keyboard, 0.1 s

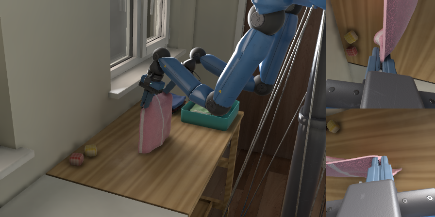R 44 629 1728, -61 80 2, 29 20 94, 4. L -51 627 1537, -28 96 2, 84 25 -49, 7. Base. Camera 875, 2 39 92, 100 -4 0

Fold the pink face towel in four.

R> d3 f1 s1 x4 L> d3 f1 s1 x2
